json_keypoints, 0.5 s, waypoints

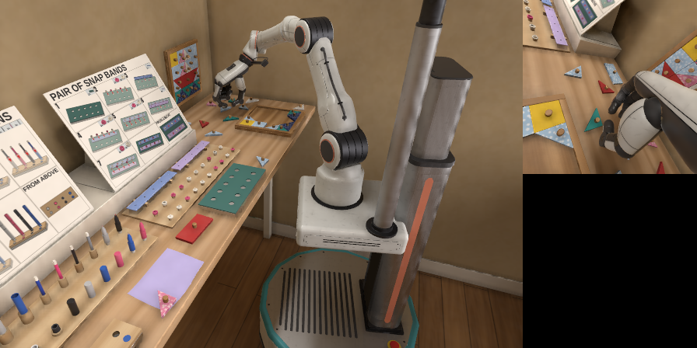R 503 -430 51, 3 2 -100, 88 47 4, 4, tips 24 48 154, 25 86 157, 9 61 105, -14 57 94, -30 55 84. Base. Camera 192 991 640, 10 -84 -54, -99 -12 0
{"arm": {"points": [499.4, -432.6, 170.6, 492.3, -435.8, 50.2, 513.9, -424.3, 51.1], "thumb": [24.0, 47.8, 154.4], "index": [25.1, 85.9, 157.3], "middle": [9.1, 61.2, 105.0], "ring": [-13.8, 57.4, 93.9], "little": [-30.1, 55.5, 84.3]}, "base": [0.0, 0.0, 0.000]}

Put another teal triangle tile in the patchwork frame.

{"arm": {"points": [504.3, -430.6, 164.6, 499.0, -433.9, 44.1, 520.2, -422.6, 45.3], "thumb": [24.1, 47.2, 154.4], "index": [25.0, 85.6, 157.1], "middle": [9.1, 61.4, 105.3], "ring": [-13.8, 57.5, 94.0], "little": [-29.8, 55.9, 83.7]}, "base": [0.0, -0.1, 0.000]}
